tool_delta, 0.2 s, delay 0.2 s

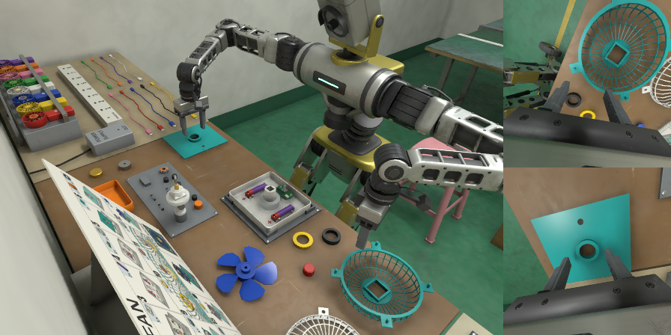R -193 668 1076, 1 100 0, -78 0 -62, 63. L 282 619 549, 0 100 0, -60 0 -80, 64. Base. Camera 718, 1 62 79, 100 -2 0

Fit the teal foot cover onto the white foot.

R501501516500500500500 B500500500
